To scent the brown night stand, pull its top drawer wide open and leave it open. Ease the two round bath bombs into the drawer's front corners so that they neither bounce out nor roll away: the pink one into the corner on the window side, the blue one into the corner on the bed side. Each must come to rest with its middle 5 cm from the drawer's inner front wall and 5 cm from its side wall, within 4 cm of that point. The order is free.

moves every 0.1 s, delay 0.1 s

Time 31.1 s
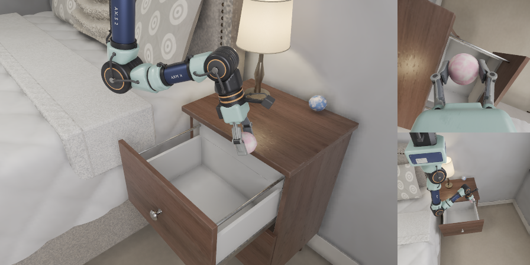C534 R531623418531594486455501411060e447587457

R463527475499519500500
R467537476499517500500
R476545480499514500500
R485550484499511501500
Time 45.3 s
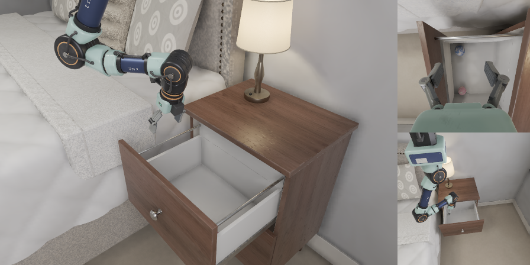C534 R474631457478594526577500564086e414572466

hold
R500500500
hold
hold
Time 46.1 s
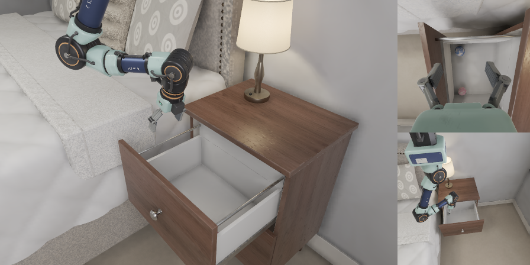C534 R474630457478594527577500564089e415572466

hold
hold
hold
hold
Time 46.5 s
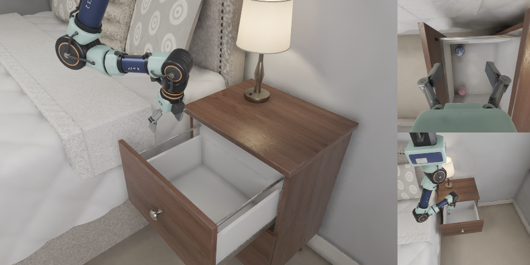C534 R474630457478594527577500564089e415572466

done
